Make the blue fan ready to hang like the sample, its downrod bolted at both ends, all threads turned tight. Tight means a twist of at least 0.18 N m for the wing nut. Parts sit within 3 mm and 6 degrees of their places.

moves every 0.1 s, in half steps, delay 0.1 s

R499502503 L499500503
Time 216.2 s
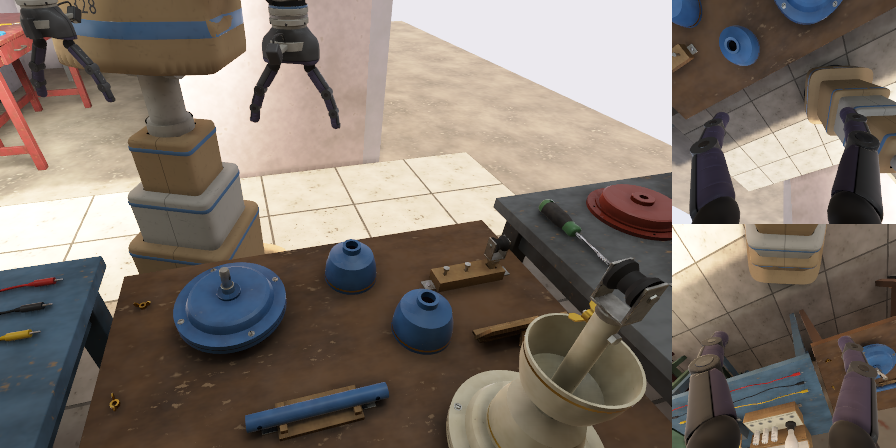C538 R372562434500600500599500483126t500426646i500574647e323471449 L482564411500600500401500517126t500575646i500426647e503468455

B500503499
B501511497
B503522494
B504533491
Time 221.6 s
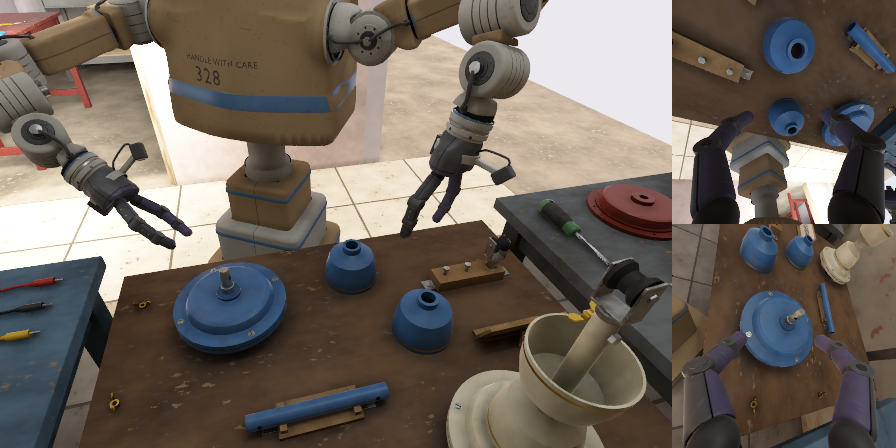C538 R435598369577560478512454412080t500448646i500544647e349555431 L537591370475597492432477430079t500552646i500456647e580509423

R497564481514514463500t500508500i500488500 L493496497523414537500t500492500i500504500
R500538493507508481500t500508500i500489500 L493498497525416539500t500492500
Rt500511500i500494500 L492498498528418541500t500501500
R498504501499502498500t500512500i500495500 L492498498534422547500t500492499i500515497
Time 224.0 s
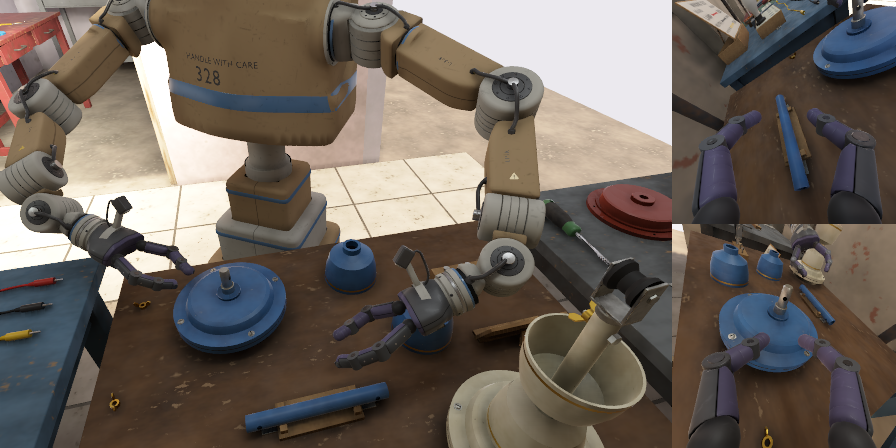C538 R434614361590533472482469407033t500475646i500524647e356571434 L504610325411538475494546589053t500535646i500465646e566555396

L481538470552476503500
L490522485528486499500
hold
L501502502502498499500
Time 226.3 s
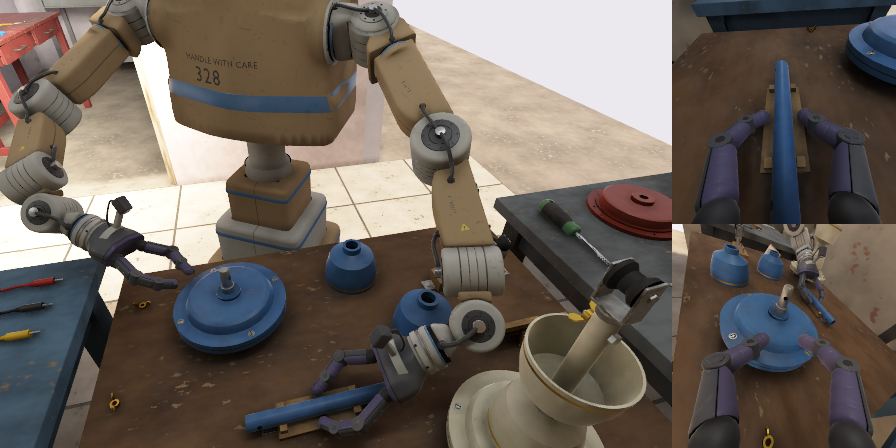C538 R434614362590533472482469407033t500475646i500524647e355571434 L497630316414547478476501597030t500523646i500476647e542568386

Lt500496500i500505500
Lt500496500i500505500
Lt500496500i500505500
Lt500498500i500501500
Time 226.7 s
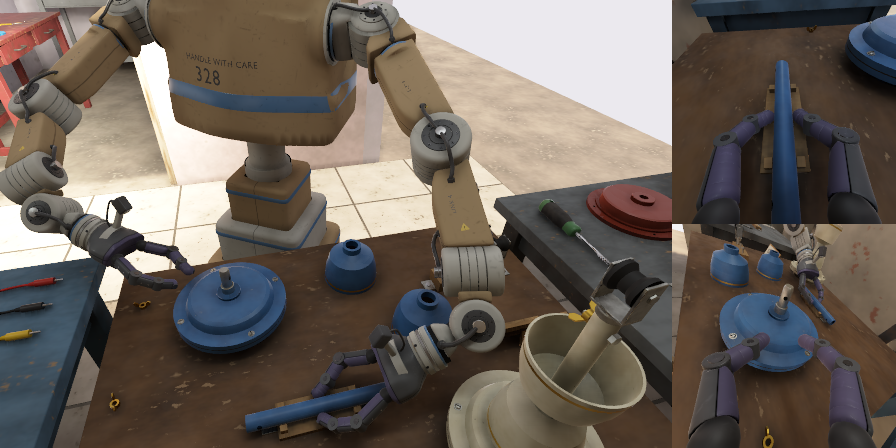C538 R434614362590533472482469407033t500475646i500524647e355571434 L497630315414547478476501597020t500518646i500482647e542568386

Lt500492497i500513495
Lt500484492i500525488
Lt500477488i500534481
Lt500478489i500532482
L500498500i500533483
L500482500
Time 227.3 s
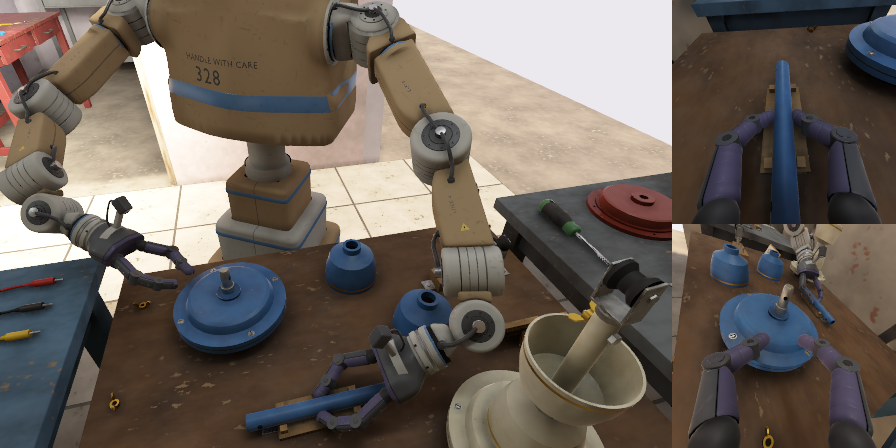C538 R434614362590533472482469407033t500475646i500524647e355571434 L497630315414547478476501597015t500515645i500484646e542568386

L496462500496500498500
L481436500485504488500
L462418503471510476500
L438406506457516461500e549400502
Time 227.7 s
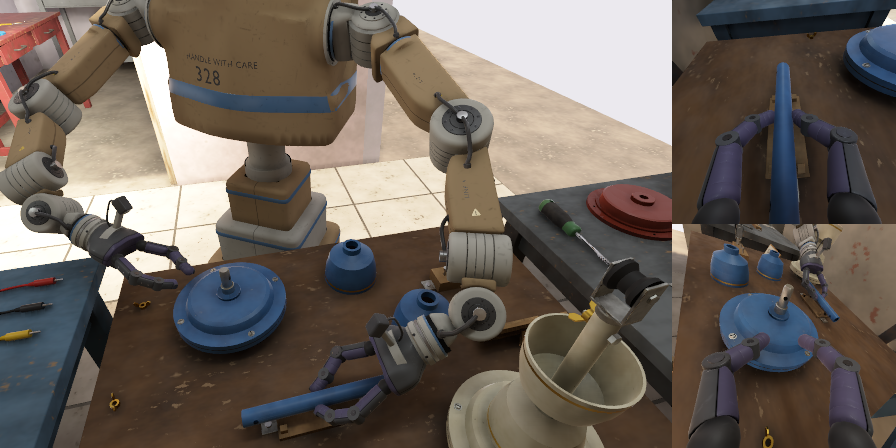C538 R434614362590533472482469407033t500475646i500524647e355571434 L495623315416549477477506597015t500515645i500484646e550561387

L417408507449524452500e512400493
L407408509446530444500e477402479
L405412510446534437500e446402470
L406410516447540432500e420394470
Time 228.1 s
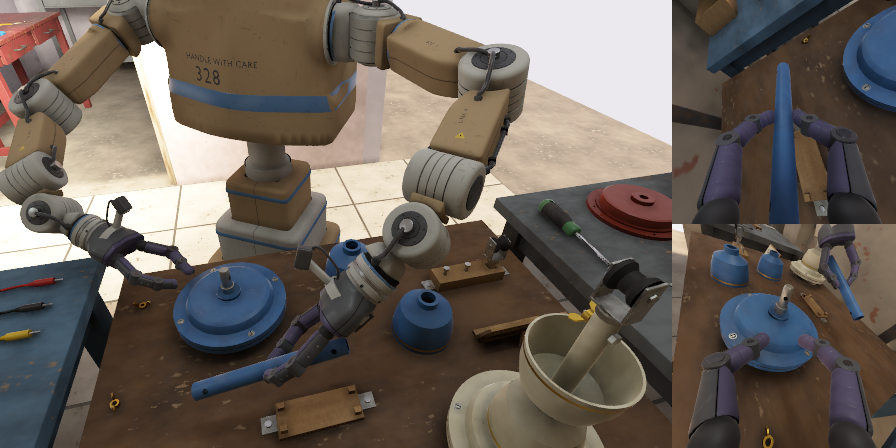C538 R434614362590533472482469407033t500475646i500524647e356571434 L480604316431565468501544590015t500515645i500484646e554540385

L410414526454544430500
L418416547459548427500
L431420570465548425500
L448434597471552424500e379392529
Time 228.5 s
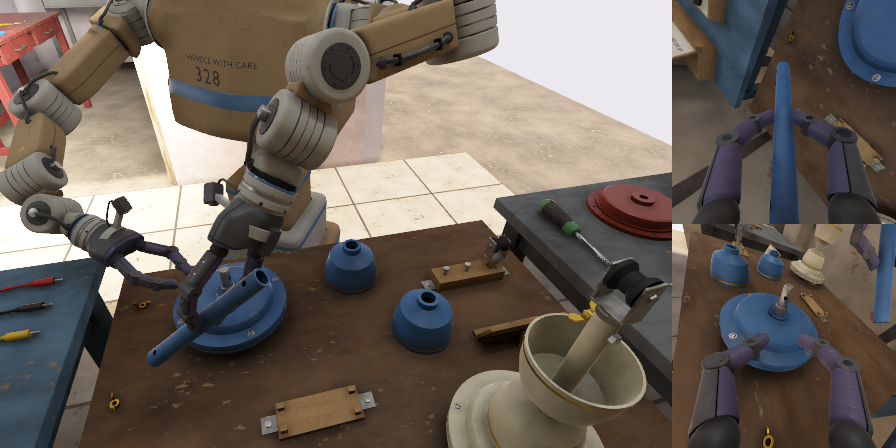C538 R434614361590533472482469407033t500475646i500524647e355571434 L462586321458581459554558561015t500515645i500484646e535518381

L468452617479552426500e388402544
L486468627487548430500e399414557
L496482628493542436500e406430561
L501508599498530452500e426464544
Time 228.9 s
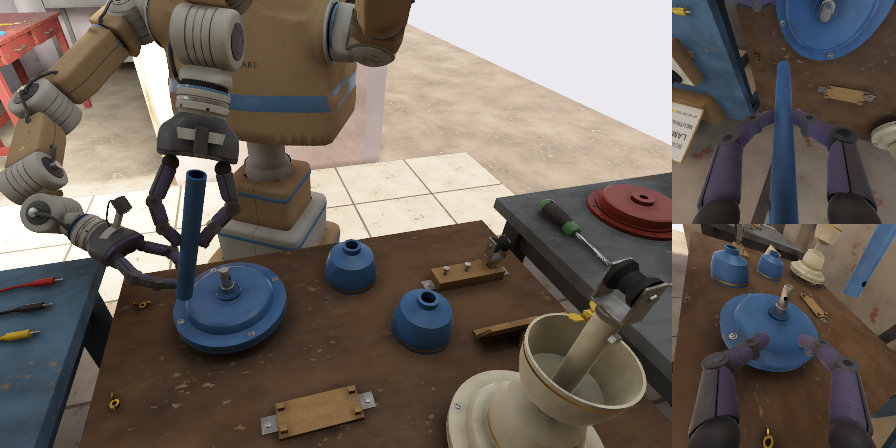C538 R434614362590533472482469407033t500475646i500524647e356571434 L455575340485587454592530527015t500515645i500484646e512497389

L501530561502518470500e451494519
L499528529e473504505
L499512513502502496500
hold
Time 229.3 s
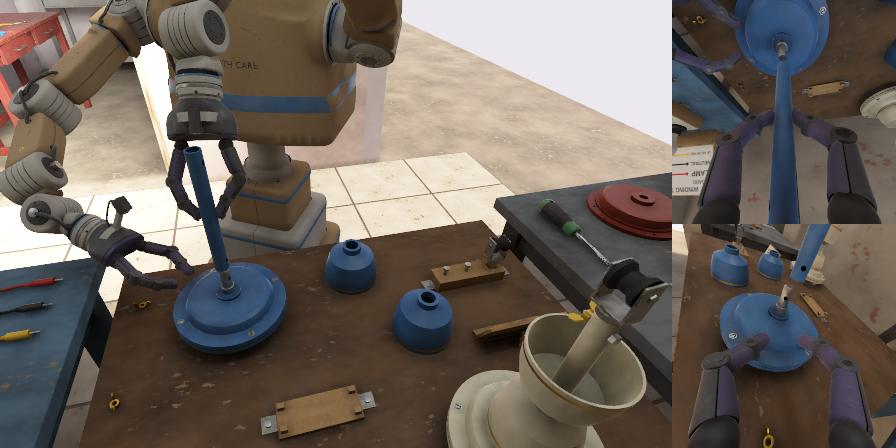C538 R434614362590533472482469407033t500475646i500524647e355571434 L456577358504588453600500507014t500515645i500484646e500493395

hold
hold
hold
L502506503504500502500
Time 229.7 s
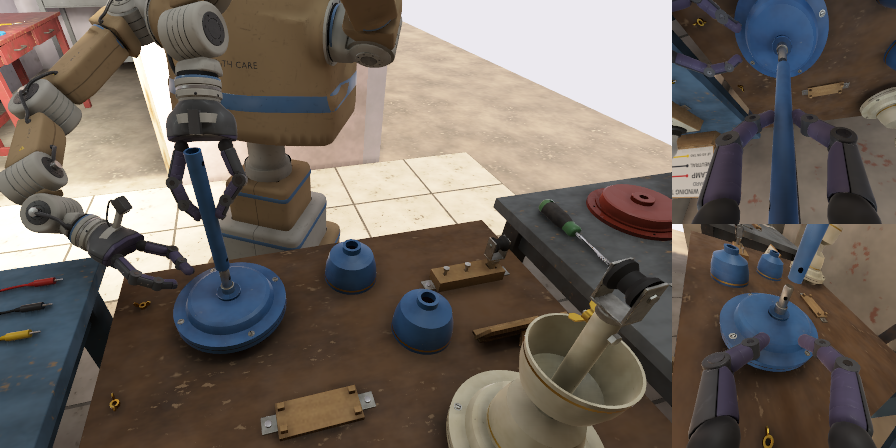C538 R434614362590533472482469407033t500475646i500524647e355571434 L455577358504588453600499507015t500515645i500484646e500493395

L502510503507500503500
L501510502
L499508503
L499510503
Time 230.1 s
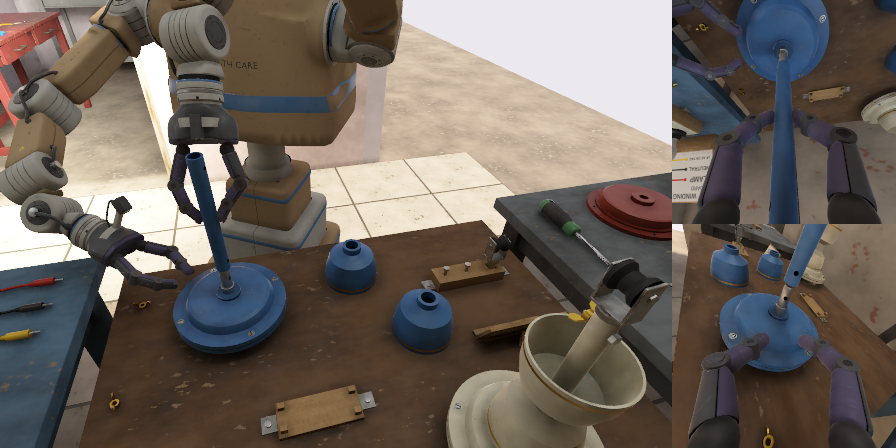C538 R434614362590533472482469407033t500475646i500524647e355571434 L456579358503590456600501507015t500515645i500484646e501494394

L499512503
L501514502
L502518503
L501520502
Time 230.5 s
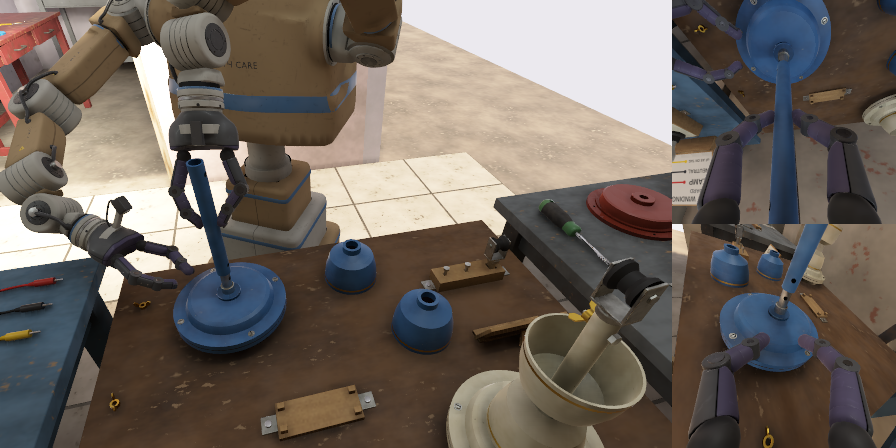C538 R434614362590533472482469407033t500475646i500524647e355571434 L455581358503590456600501507015t500515645i500484646e501495393

L499522503
L501522502
L501520502
L501516502
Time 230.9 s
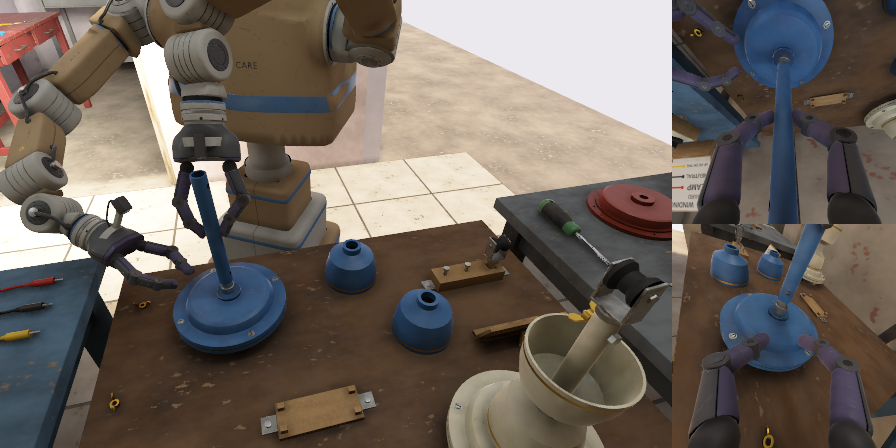C538 R434614362590533472482469407033t500475646i500524647e355571434 L455586358503590456600501507015t500515645i500484646e500498392

L502512503
hold
hold
hold
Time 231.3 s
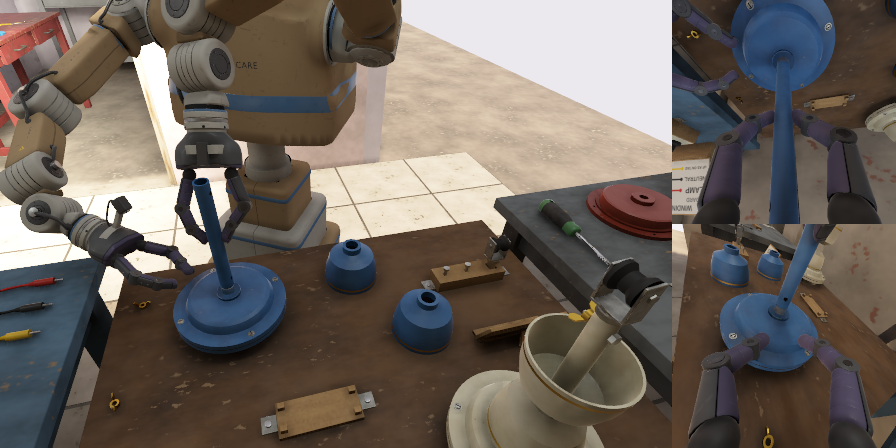C538 R434614362590533472482469407033t500475646i500524647e355571434 L455589358502590456600501507014t500515645i500484646e499499391

R495496529t500494500i500506500 L499504503t500484493i500526488
R487490562t500491500i500509500e438510544 L499504506t500494498i500509497
R481484597e416512569 L499502517t500501500i500499500
R476478624e407510589 L502506529t500503500i500497500
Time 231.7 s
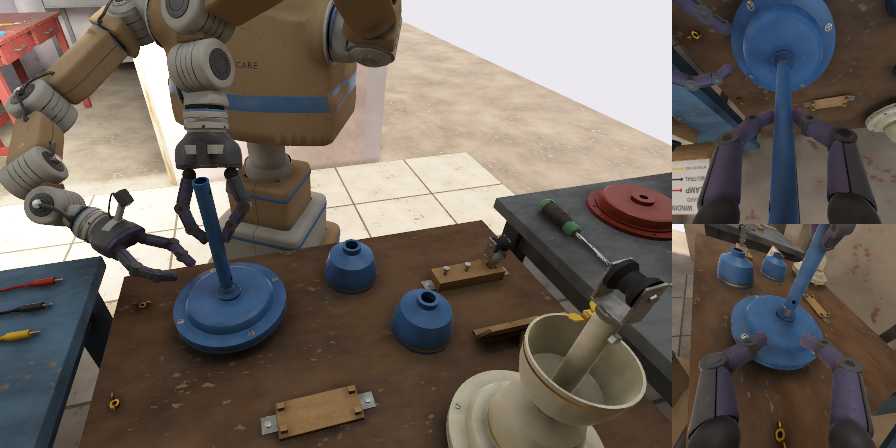C538 R433613368590533472482469407042t500470646i500529647e349572439 L455589359502590456600501507015t500516645i500484646e499499391

R472474636t500499500 L509518544t500505500i500495500
R474476632 L521532548t500516500i500484500
R479480610 L537552540i500486500
R485486581 L550568530t500510500e505526482
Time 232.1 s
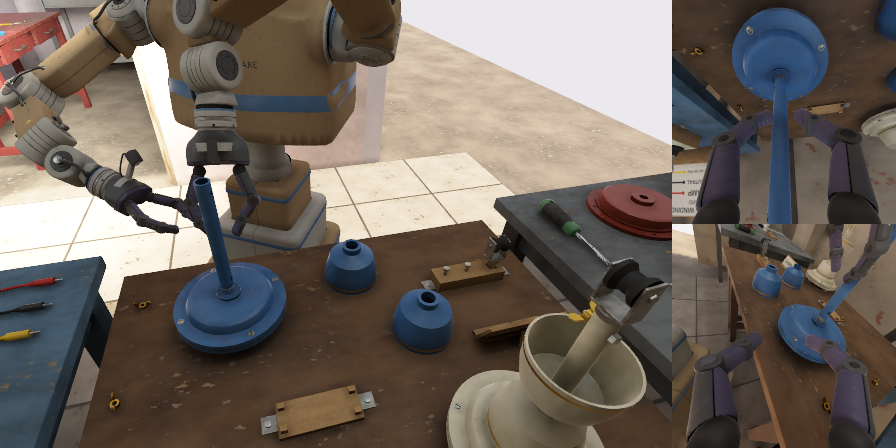C538 R428608391590533471481469407050t500466646i500533647e331574459 L457591365502589455600501507023t500520645i500480646e498499391

R494494539 L544560517
R499500513 L531542511
L518524505
R501502502 L507508503
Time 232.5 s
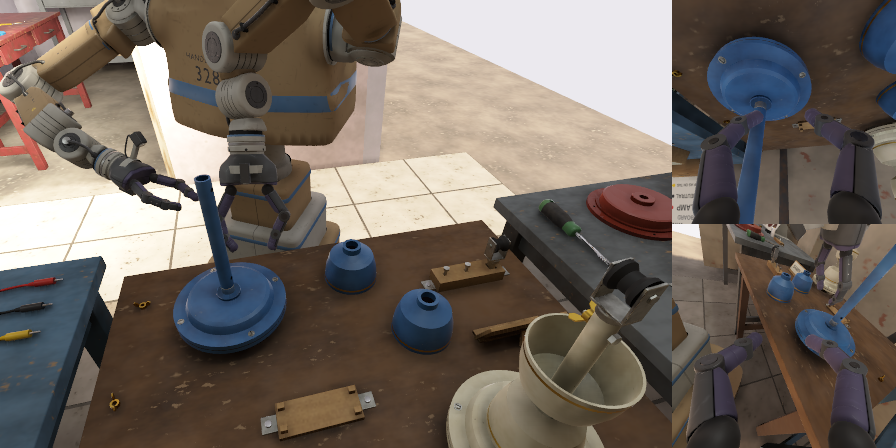C538 R425605405590533472482469407050t500466646i500533647e326573467 L466604371502590456600501507049t500533646i500467646e499505387

hold
hold
hold
hold
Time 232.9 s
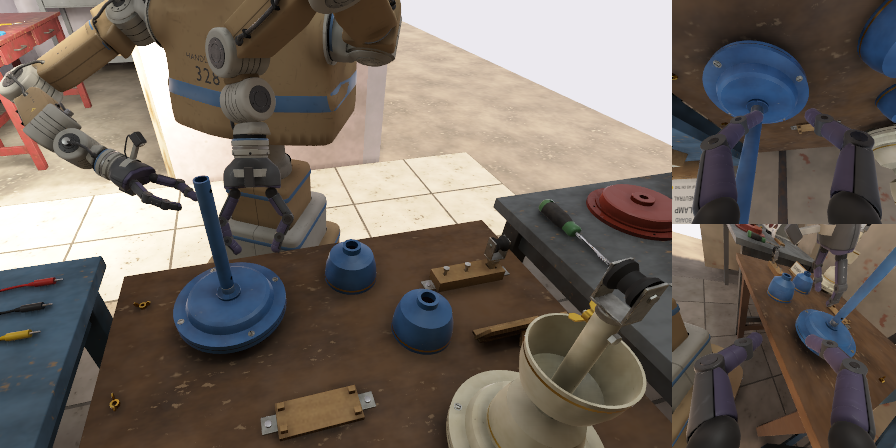C538 R425605405590533472482469407051t500466646i500533647e326573467 L467605371502590456600501507049t500533646i500467646e499506387

hold
hold
B500503504
B501512516
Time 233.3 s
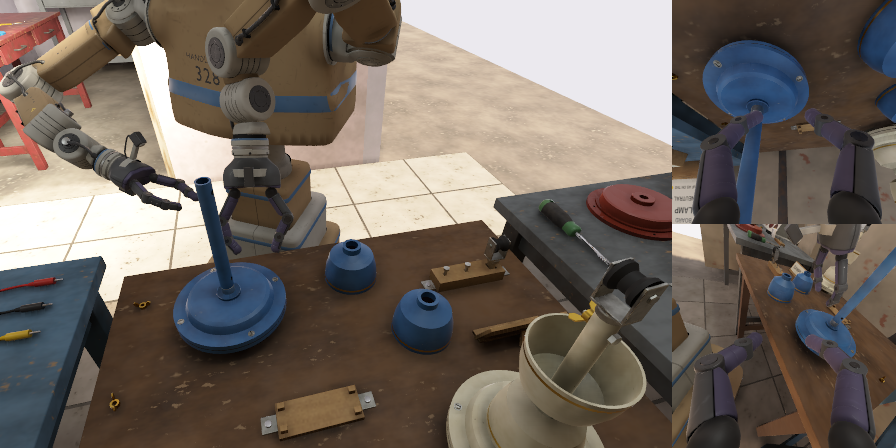C538 R425605405590533472482469407051t500466646i500533647e326573467 L467605371503590456600501507049t500533646i500467646e499506387

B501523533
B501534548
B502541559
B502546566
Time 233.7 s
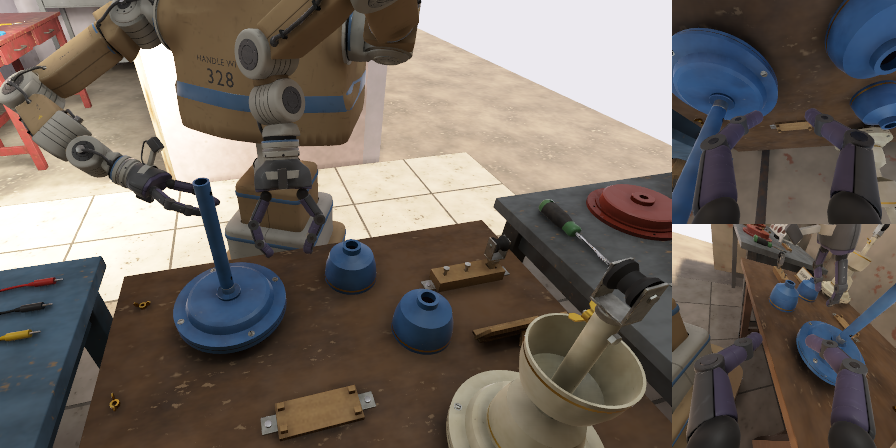C538 R440605400592533480491469405051t500466646i500533647e336573452 L485605369507590456599500516049t500533646i500467646e516506388

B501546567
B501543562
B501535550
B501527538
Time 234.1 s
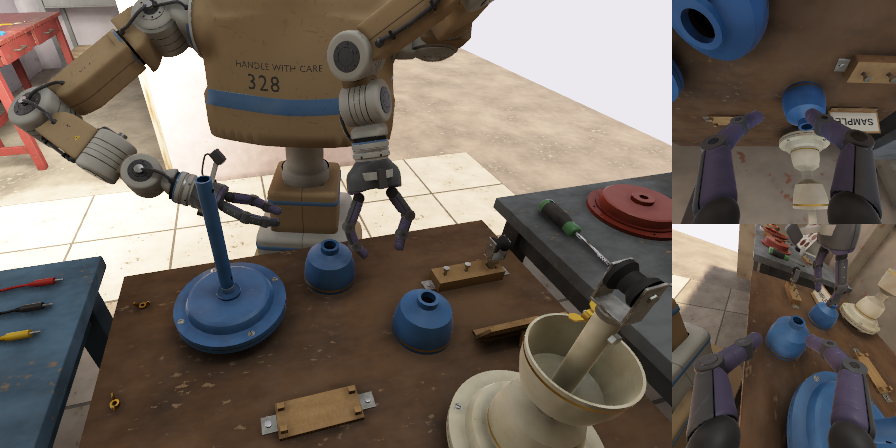C538 R475605393594533498509469405051t500466646i500533647e361573424 L524605372514590458594501534049t500533646i500467646e550506396

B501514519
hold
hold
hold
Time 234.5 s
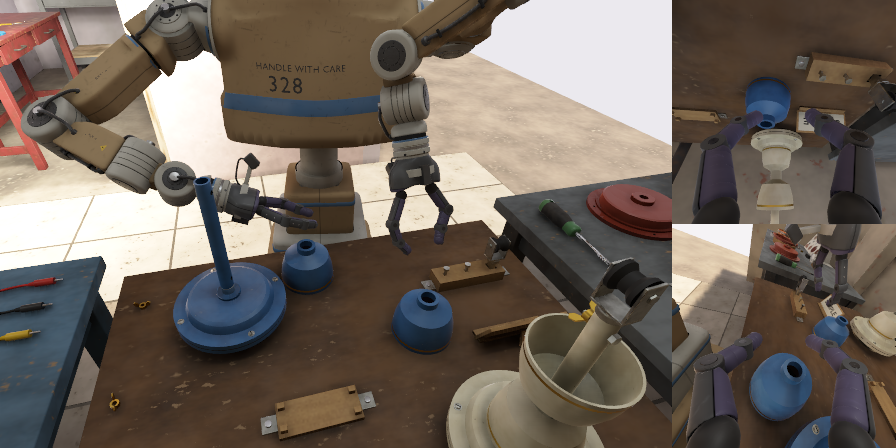C538 R487605392594533505516469406051t500466646i500533647e372573415 L538605374518590459591501541049t500533646i500467646e563506400

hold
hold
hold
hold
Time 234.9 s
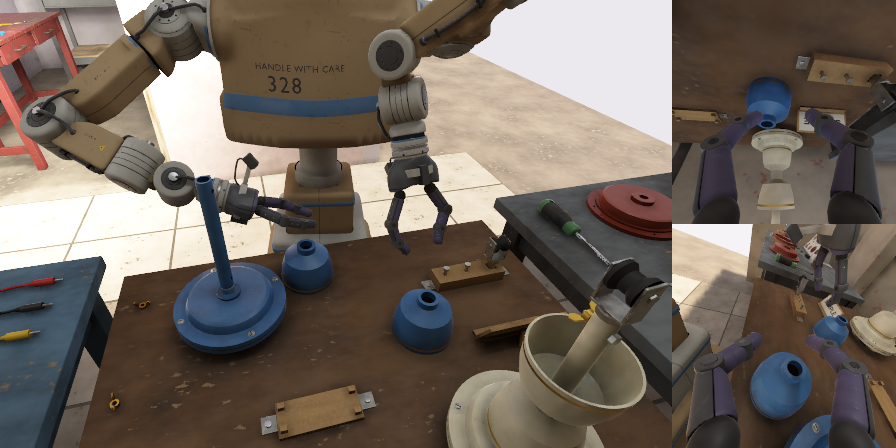C538 R487605392594533505516469406051t500466646i500533647e372573415 L538605374518590459591501541049t500533646i500467646e563506400

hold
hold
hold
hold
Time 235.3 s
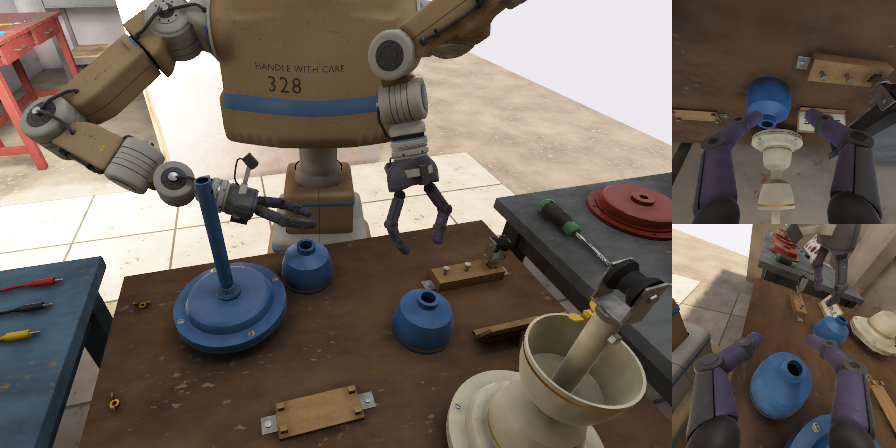C538 R487605392594533505516469406051t500466646i500533647e372573416 L538605374518590459591501541049t500533646i500467646e563506400

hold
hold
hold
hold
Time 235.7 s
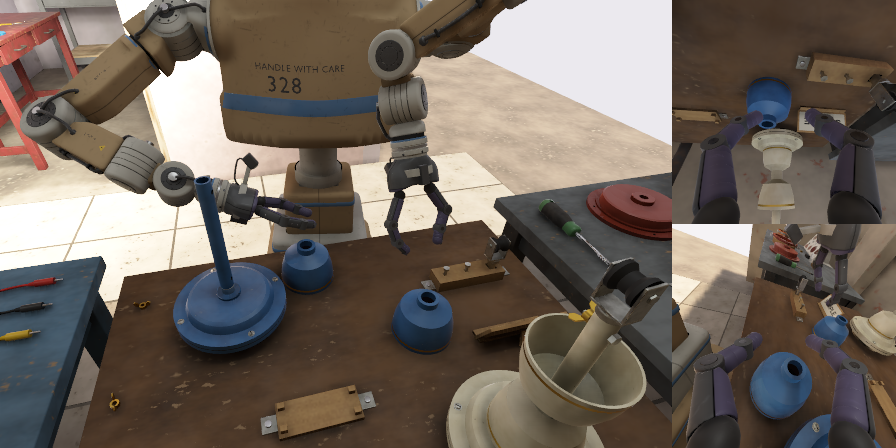C538 R487605392594533505516469406051t500466646i500533647e372573416 L538605374518590459591501541049t500533646i500467646e562506400

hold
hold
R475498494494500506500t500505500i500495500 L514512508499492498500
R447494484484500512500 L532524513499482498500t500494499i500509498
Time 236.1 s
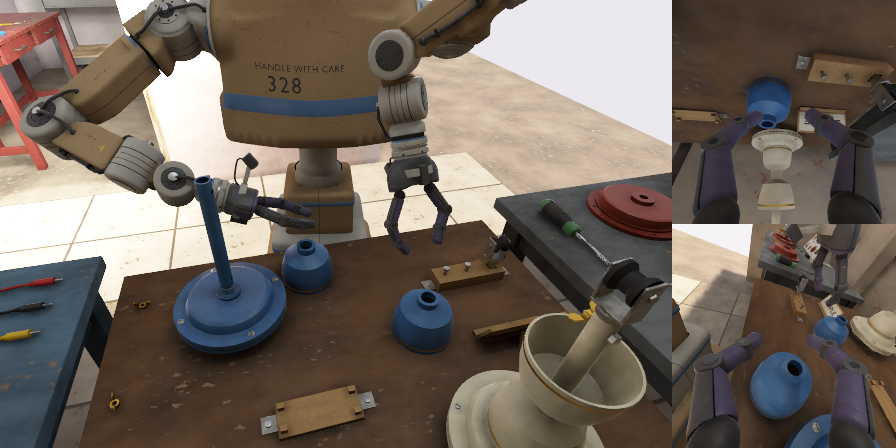C538 R487605392594533505516469406051t500466646i500533647e372573416 L538605374518590459591501541049t500533646i500467646e562506400

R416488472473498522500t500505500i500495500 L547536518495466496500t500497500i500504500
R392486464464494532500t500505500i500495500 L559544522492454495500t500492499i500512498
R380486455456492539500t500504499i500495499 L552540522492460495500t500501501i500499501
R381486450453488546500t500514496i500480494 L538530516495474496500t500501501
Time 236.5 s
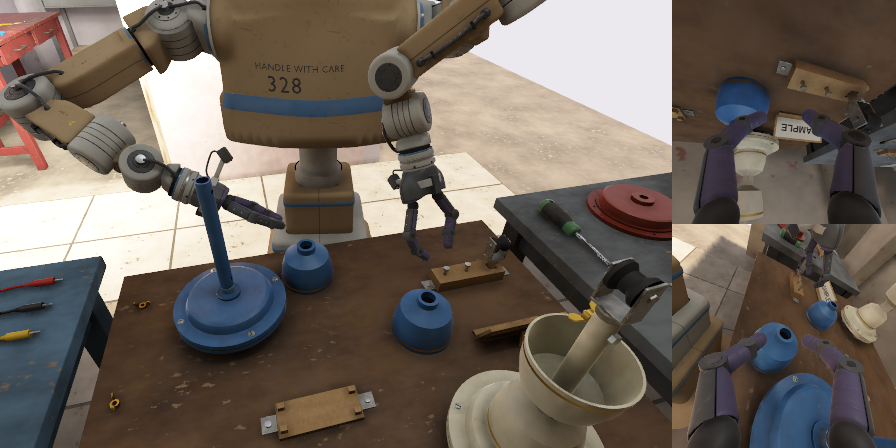C538 R470603386588547499523456413039t500472646i500528647e363562419 L547612377529588462580500561038t500528645i500473646e561512397

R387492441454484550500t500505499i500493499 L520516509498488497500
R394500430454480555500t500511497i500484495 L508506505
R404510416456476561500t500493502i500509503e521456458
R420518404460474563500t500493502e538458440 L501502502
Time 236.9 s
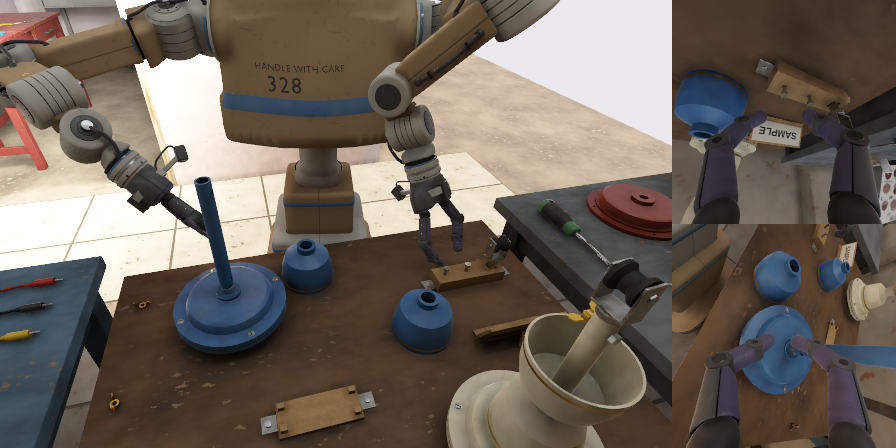C538 R447602375571570488545442432018t500481644i500516644e359550421 L552615379535586464572500570041t500529646i500472646e559515396

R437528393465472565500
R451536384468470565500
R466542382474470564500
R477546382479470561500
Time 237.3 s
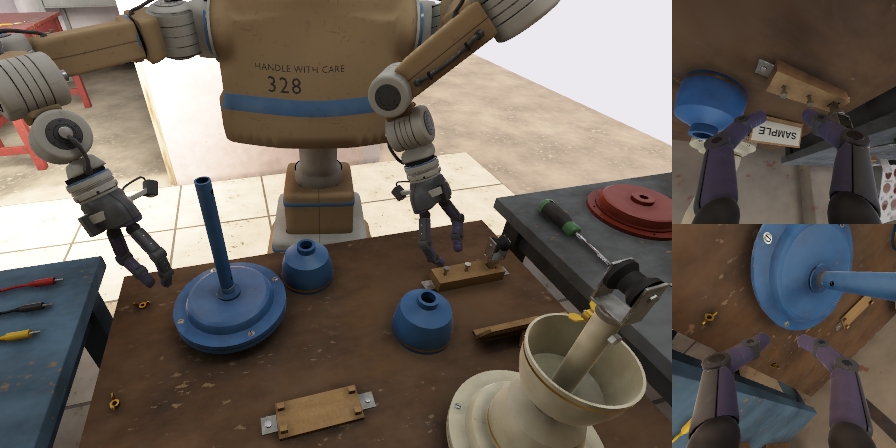C538 R429608350534591475584459464032t500475646i500524646e370543406 L553615379535586464572500570041t500529646i500472646e559515396

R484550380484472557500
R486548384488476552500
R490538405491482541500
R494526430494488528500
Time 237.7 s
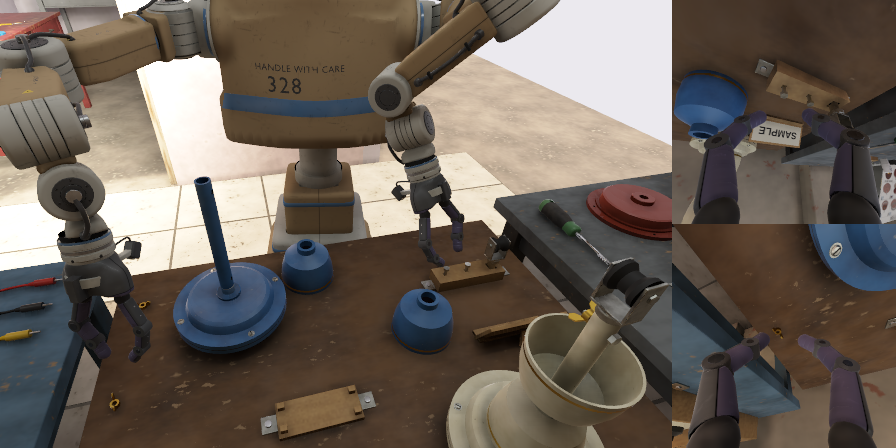C538 R423619325502595470599493486033t500475646i500524646e396542391 L553615379535586464572500570041t500529646i500472646e559515396

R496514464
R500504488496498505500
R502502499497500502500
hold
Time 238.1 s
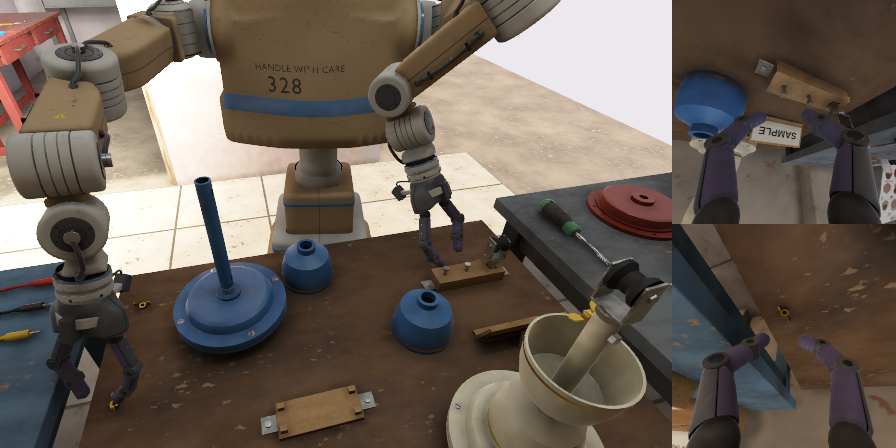C538 R422622315493594467600505492033t500475646i500524646e411543387 L553615380535586464572500570041t500529646i500472646e559515396

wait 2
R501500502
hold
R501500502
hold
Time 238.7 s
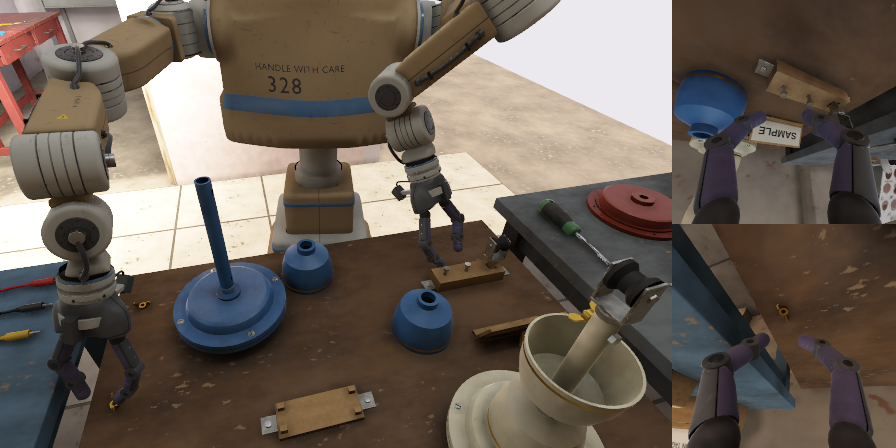C538 R422622315492594467599505491033t500475646i500524646e411543387 L553615380535586464572500570041t500529646i500472646e559515396

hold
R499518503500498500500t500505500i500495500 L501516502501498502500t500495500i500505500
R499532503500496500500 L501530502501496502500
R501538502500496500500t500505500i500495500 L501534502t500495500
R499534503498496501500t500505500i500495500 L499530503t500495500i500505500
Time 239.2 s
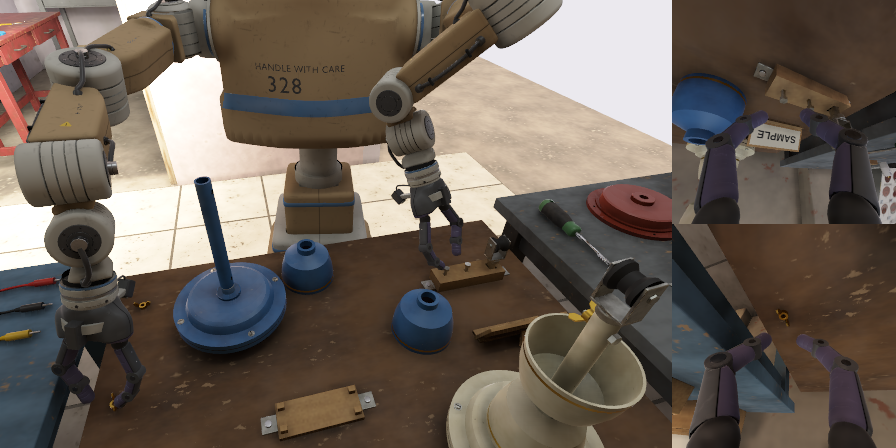C538 R422625315493594467600505493026t500478646i500521647e412545387 L553619379535587465571500571035t500526646i500475646e559518395

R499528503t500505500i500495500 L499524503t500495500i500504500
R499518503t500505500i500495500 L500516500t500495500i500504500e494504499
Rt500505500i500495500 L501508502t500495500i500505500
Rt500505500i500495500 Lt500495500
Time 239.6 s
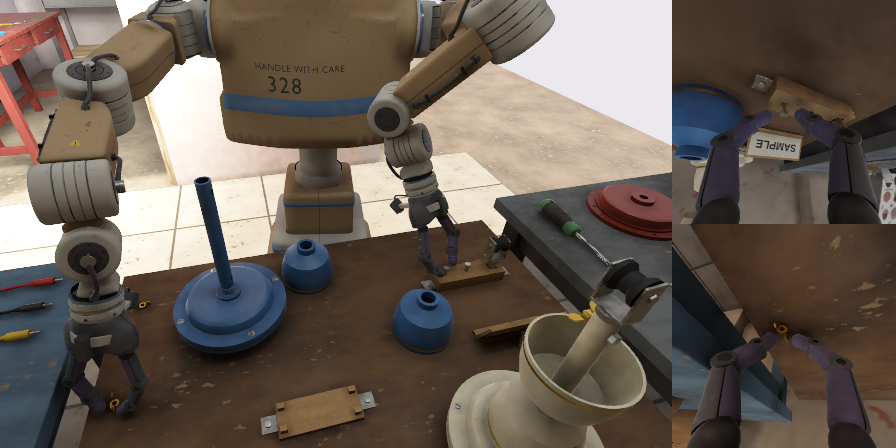C538 R422631315493594466600506495015t500484646i500516647e412549388 L553624379535587465570500571024t500520646i500479646e558522394

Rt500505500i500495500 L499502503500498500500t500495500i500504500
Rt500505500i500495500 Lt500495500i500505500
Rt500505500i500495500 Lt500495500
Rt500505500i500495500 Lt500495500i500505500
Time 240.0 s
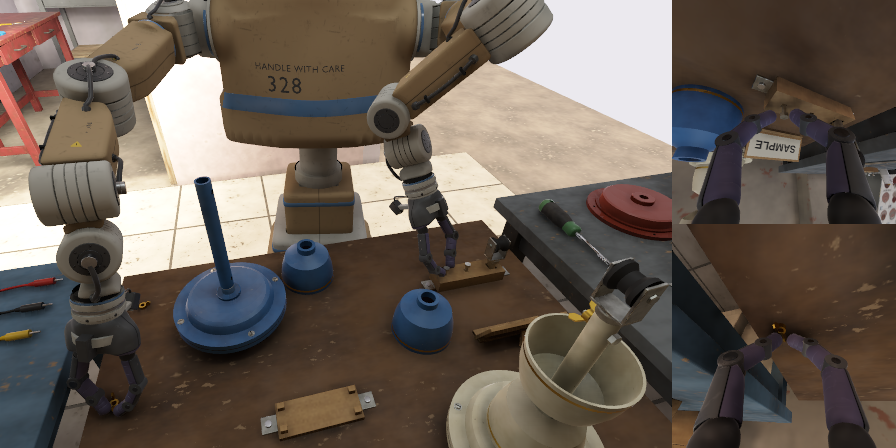C538 R422631315493594466600506495004t500490646i500511647e412549388 L553624380536587465570500572013t500514646i500484646e558522394

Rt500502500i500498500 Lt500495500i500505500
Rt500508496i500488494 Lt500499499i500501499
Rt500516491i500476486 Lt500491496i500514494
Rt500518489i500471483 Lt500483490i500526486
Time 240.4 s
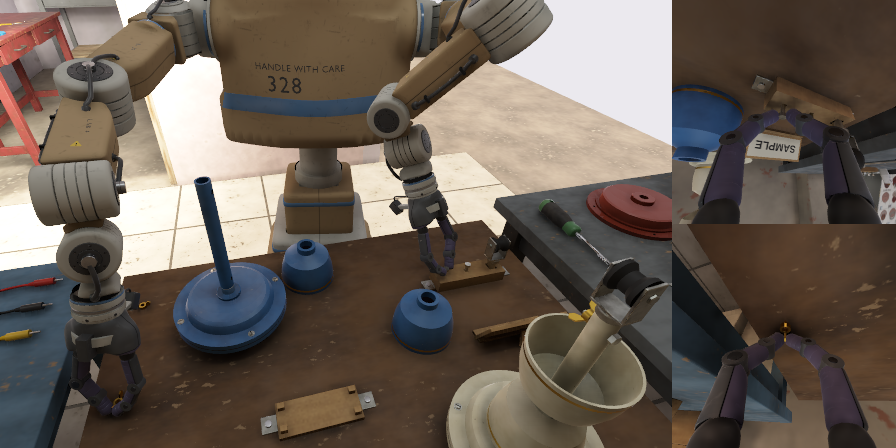C538 R422631315493594466600506495000t500493647i500509647e412549388 L553624380536587465570500572007t500510647i500487647e558522394

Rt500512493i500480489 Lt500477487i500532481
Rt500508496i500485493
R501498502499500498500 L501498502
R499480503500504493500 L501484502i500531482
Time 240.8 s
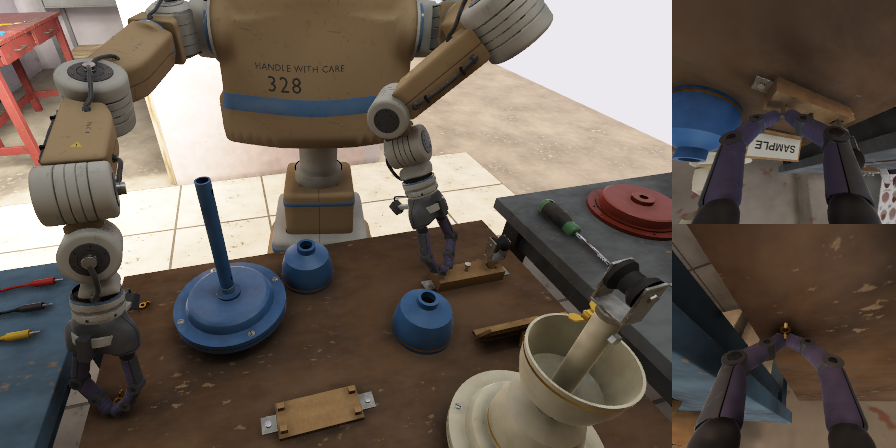C538 R422631315493594466600506495000t500494645i500508646e412549388 L553624380536587465570500572003t500509645i500488646e558522394

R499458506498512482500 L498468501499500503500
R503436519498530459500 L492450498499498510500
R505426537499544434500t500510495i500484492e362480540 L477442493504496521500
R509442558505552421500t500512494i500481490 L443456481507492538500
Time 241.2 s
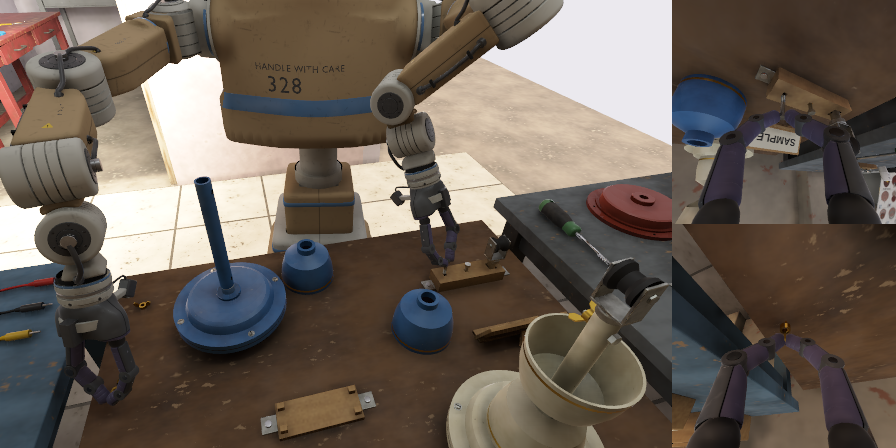C538 R423623317504594465598490483000t500494645i500508646e401545389 L552617379533588465569502572003t500509645i500488646e561516396

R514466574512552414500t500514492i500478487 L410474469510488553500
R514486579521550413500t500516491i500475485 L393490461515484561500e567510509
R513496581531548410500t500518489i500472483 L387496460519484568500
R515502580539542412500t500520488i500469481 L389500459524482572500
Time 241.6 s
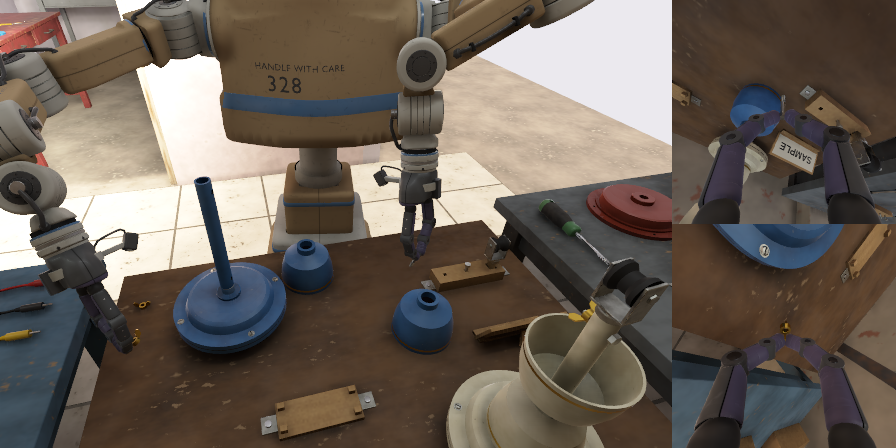C538 R426614331543582463563443447000t500494645i500507646e373552405 L534610374502597475559519579003t500509645i500488646e575512399

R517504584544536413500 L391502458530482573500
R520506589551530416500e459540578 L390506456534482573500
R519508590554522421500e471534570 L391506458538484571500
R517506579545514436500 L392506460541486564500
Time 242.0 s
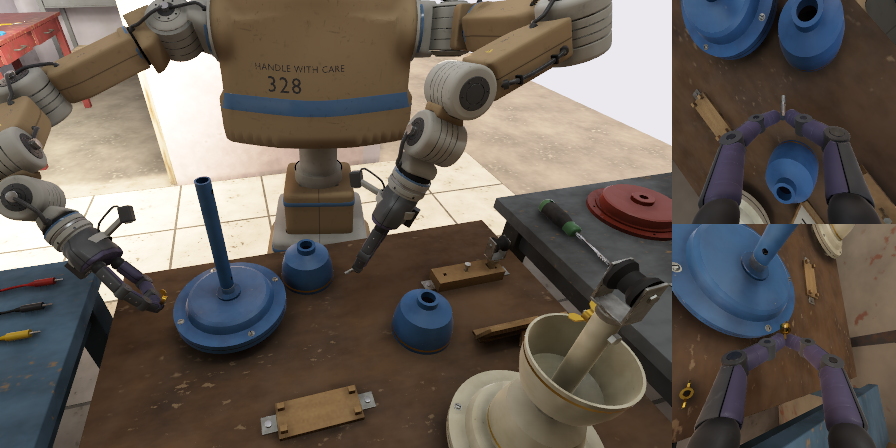C538 R430613346573559466511440420000t500495645i500507646e360562423 L512610366461591490538526589003t500509645i500488646e584527397

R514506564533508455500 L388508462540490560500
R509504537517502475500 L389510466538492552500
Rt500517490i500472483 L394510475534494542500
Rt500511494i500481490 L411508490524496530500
